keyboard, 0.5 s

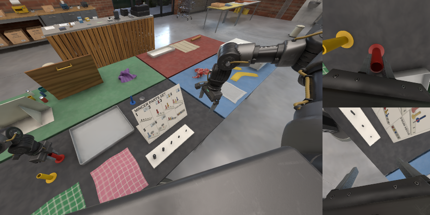R 269 485 435, 0 100 0, -24 0 97, 110. L -692 736 199, 0 100 0, -25 0 97, 27. Base. Head -14 50. Camera 796, 0 77 64, 100 0 0

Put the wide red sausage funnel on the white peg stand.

L> d53 r54 q2 x5
